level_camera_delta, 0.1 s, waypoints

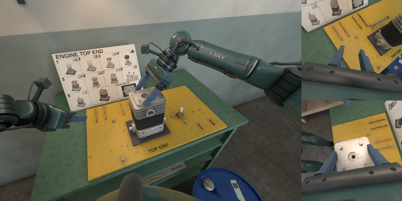R -29 292 367, -59 77 -23, -37 -1 93, 81. L -261 346 310, 26 74 61, 92 0 -39, 40. Base. Head -7 41. Camera 512, 0 66 75, 100 0 0

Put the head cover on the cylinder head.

R501502499500500499517 L500500500500501500500 E497500
